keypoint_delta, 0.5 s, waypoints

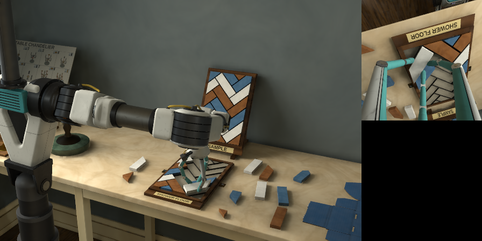R 60 873 1483, -2 99 16, -34 -16 93, 35, tips 0 -30 199, 15 14 197, -15 14 197. Base. Camera 916, 0 38 92, 100 0 0

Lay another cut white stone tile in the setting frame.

R499510500497498512507503486t500515497i495491498m506492497 B500500500
